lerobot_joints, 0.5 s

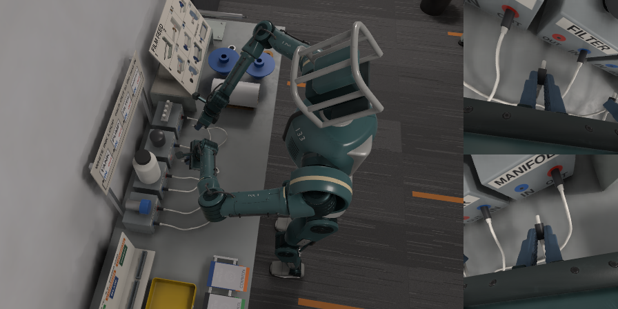R joints 75 45 -112 98 44 -45 -92, 514 -204 70, 45 8 -89, -13 -98 -16, 12. L joints 73 10 -110 81 45 -53 -76, 519 -31 72, 46 -16 -87, 13 -96 25, 12. Torso joints 501. Base. Camera 212 713 1532, 8 -48 -87, -99 -16 0
{"right_j1.pos": 75.5, "right_j2.pos": 44.7, "right_j3.pos": -112.3, "right_j4.pos": 97.9, "right_j5.pos": 43.7, "right_j6.pos": -45.1, "right_j7.pos": -92.1, "right_grip.pos": 11, "left_j1.pos": 73.5, "left_j2.pos": 9.7, "left_j3.pos": -109.9, "left_j4.pos": 80.9, "left_j5.pos": 45.5, "left_j6.pos": -53.3, "left_j7.pos": -76.1, "left_grip.pos": 11, "t1.pos": 501.1, "forward.pos": 0.0, "left.pos": 0.0, "turn_left.pos": 0.0}

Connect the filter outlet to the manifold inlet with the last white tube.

{"right_j1.pos": 77.1, "right_j2.pos": 39.3, "right_j3.pos": -115.7, "right_j4.pos": 86.1, "right_j5.pos": 53.9, "right_j6.pos": -34.0, "right_j7.pos": -106.8, "right_grip.pos": 0, "left_j1.pos": 72.3, "left_j2.pos": 6.9, "left_j3.pos": -110.4, "left_j4.pos": 69.5, "left_j5.pos": 51.0, "left_j6.pos": -42.7, "left_j7.pos": -89.7, "left_grip.pos": 0, "t1.pos": 500.7, "forward.pos": -0.1, "left.pos": 0.0, "turn_left.pos": 0.0}
